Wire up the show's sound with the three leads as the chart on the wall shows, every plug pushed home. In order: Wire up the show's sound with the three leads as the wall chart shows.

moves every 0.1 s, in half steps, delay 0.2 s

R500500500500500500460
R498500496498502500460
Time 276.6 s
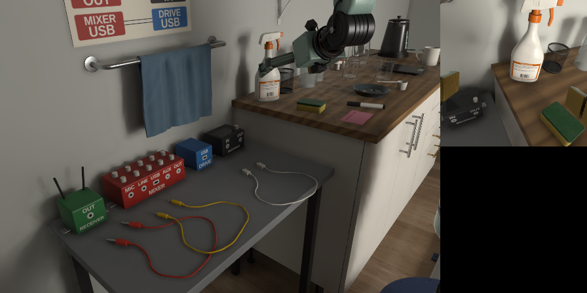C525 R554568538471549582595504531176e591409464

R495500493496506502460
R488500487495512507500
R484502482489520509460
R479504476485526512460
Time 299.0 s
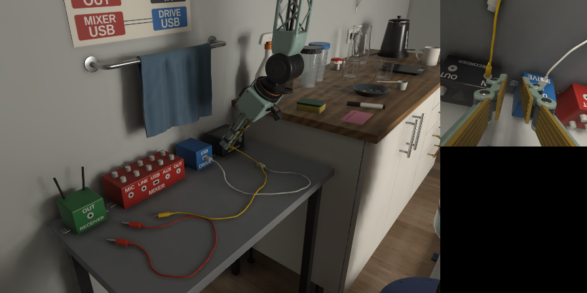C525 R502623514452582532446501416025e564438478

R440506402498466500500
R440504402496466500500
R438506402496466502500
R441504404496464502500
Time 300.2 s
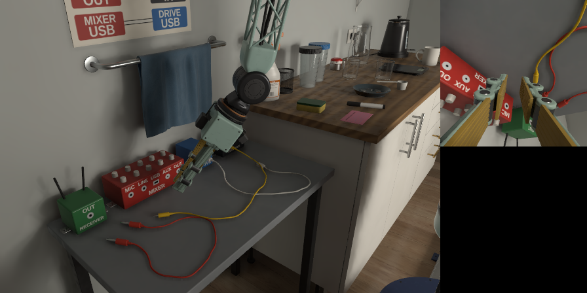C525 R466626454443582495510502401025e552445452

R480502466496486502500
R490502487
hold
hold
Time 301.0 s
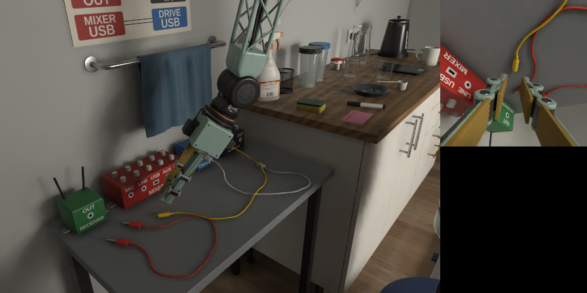C525 R461627446443581488521500402025e550447451

R492544499500498500500
R492546499
R496538498
R500528498
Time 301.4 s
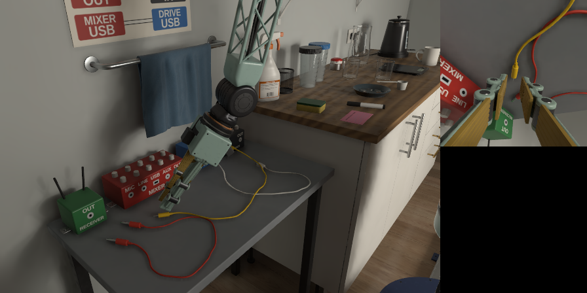C525 R459636446443581487522500402025e546454451

R500522500
hold
R500502500
hold
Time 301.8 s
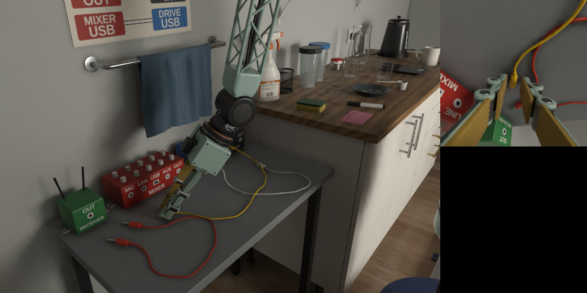C525 R459639446443581487521500402025e543458451

R500502500500500500475
hold
hold
hold
hold
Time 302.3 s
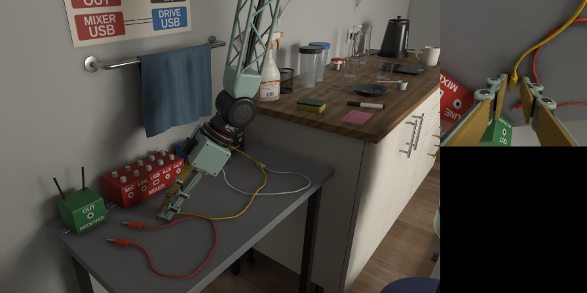C525 R459639446443581487521500402025e543458451

hold
hold
hold
hold
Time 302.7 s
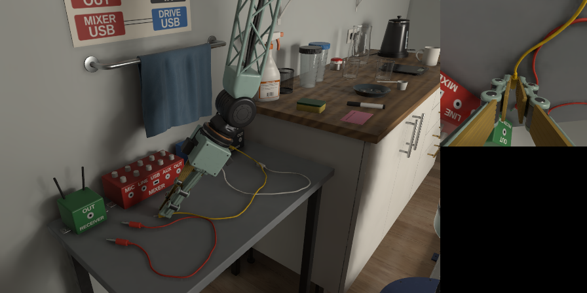C525 R459639446443581487521500402010e543458451

hold
R500490504500508500500
R503478510500516500500
R508470517502526500500
R513470527502532500500
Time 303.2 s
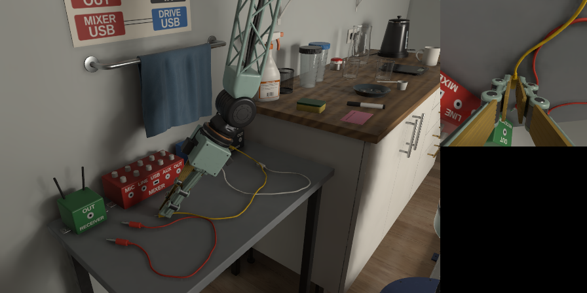C525 R459638446443581489518499402010e544456450

R519478538502538500500
R524486548502540498500
R526492553502542498500
R529494555504542500500
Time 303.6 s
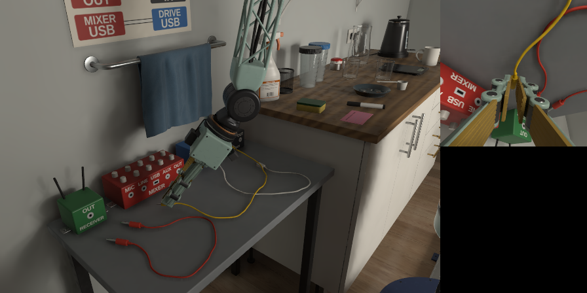C525 R463633453441581501496499400010e547451447

R529496555504544500500
R529498557504544500500
R531498557504544498500
R531498557504542498500
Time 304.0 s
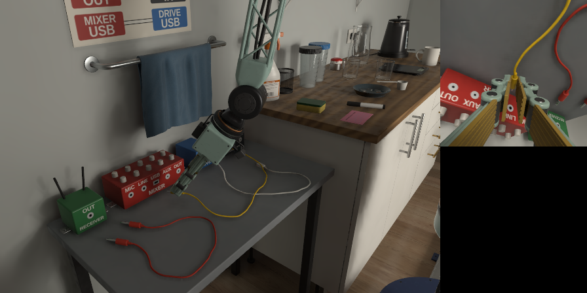C525 R468631464444581517468498405010e548449446

R526498553504542498500
R522498550504540498500
R511498543504530498500
R500500536504520500500
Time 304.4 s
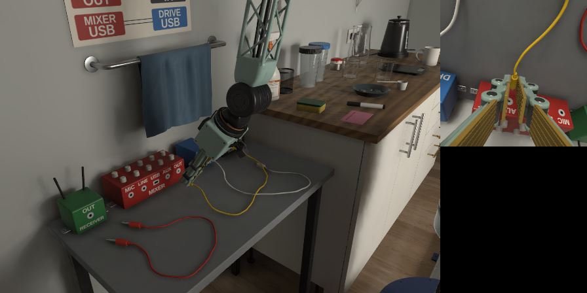C525 R474631475452581532443498418010e548449445

R489502529
R484500522502504500500
R489498513
R496500504
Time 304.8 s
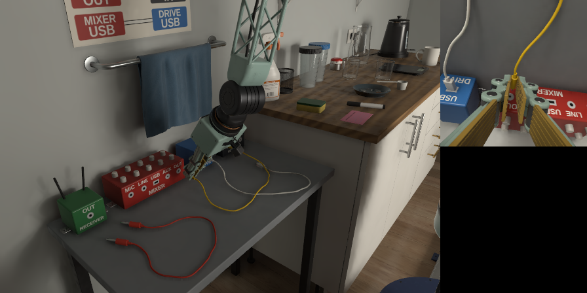C525 R473631483457581539433500426010e547450446

hold
hold
hold
R496500502
